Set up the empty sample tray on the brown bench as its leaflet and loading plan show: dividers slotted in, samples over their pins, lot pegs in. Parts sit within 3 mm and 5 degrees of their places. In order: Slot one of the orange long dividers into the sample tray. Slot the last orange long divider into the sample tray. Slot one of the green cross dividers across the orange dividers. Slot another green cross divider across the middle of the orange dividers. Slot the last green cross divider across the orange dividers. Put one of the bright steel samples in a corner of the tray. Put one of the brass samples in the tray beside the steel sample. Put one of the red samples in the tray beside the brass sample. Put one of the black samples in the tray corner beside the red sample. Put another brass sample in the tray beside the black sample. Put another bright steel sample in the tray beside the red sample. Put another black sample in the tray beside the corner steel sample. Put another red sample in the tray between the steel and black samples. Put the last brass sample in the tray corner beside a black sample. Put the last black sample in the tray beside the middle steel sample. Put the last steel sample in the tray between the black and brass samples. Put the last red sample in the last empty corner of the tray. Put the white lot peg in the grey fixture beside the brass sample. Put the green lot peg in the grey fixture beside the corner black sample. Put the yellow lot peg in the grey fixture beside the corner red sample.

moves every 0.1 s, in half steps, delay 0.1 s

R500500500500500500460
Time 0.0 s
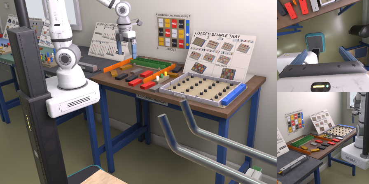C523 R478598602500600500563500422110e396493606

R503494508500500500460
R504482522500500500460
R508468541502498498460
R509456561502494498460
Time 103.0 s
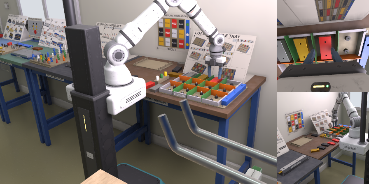C523 R602653651499600501577501437054e536529630

R415486566500492500500
R414494570500492500500
R414498572500494500500
R416500574500494500500
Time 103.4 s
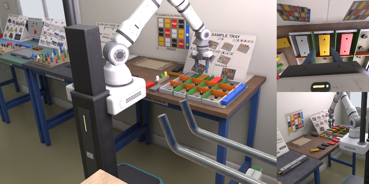C523 R584648665500600500580500441054e526521637

R423500579500492502500
R427500583500492502500
R431500586502492500500
R438500590502492500500
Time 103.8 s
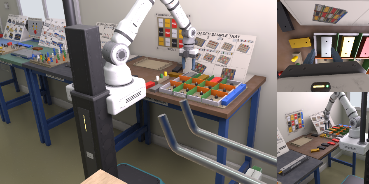C523 R568648682500600500583500445054e517518646

R450500597500492502500
R465500603500494502500
R477502606500494500500
R485504602502494500500
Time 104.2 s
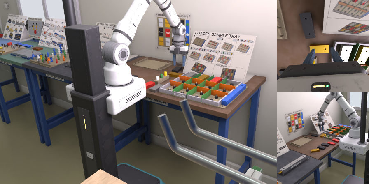C523 R557648703500600500586500450054e511521657

R492508587
R496514567
R496518541
R497520516
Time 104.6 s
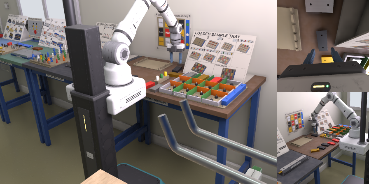C523 R554650721500600500588500452054e510528667

R500514504
R500508500
hold
hold
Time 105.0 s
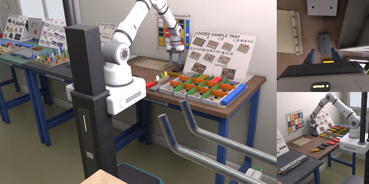C523 R554654724500600500588500452054e511531669

R500500500
hold
hold
R500500500500500500514
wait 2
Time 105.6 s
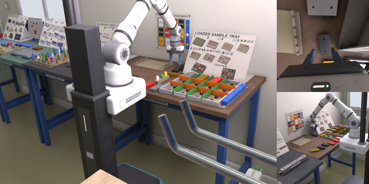C523 R554654724500600500588500452059e511531670

hold
R502506502
R505520506
R507534507
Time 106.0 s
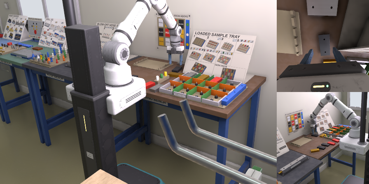C523 R554654725500600500588500452068e511532670

R505542506
R502542500
R500534500
R500520500
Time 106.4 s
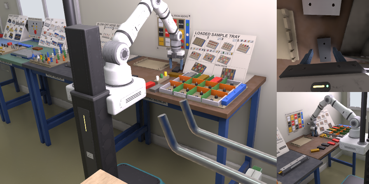C523 R555664725500600500588500452068e514537673

R500510500
hold
R500500500
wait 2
R500500500500498500460
R500500500500498500460
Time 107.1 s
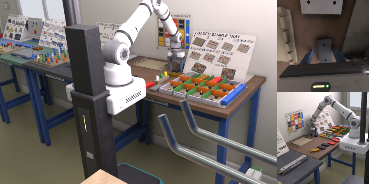C523 R555666726500600500588500452068e515539674

R500500500500500500460
R500498500500502500460
R498498500500500500460
R498498500500500500460
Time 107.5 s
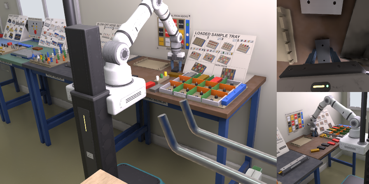C523 R555666725500600500588500452042e515539674

R500498500500500500490
R500498500500500500490
R500490498500500500490
R500472498
R499446488
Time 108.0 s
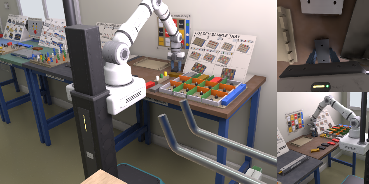C523 R555666725500600500588500452042e515539674

R497426470
R497422444500502500500
R497436420500504500500
R500458404500506500500
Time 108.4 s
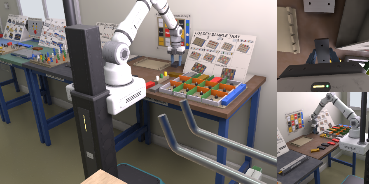C523 R555653719500600500588500452042e511528667

R503478397500506500500
R517488398498506500500
R536494403498504500500
R552496409498504500500
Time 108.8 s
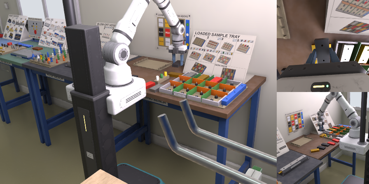C523 R556647698500600501585500448042e511518654

R563498414498506500500
R569496418500506500500
R573496421500506500500
R576496425
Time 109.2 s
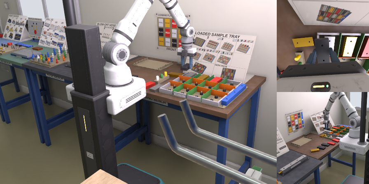C523 R567647682500600500584500445042e517517644

R578498429498504500500
R582496433498506500500
R584496432500506500500
R585496434500506498500
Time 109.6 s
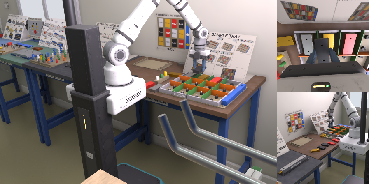C523 R586647664499600500581501442042e526521636

R583496435500506498500
R583496437500506500500
R585498436
R581502439498504500500
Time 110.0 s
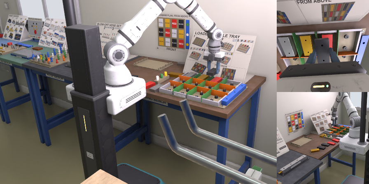C523 R604647649499600500579501438042e535527629

R573506443
R560512455500502498500
R543518466
R524518480
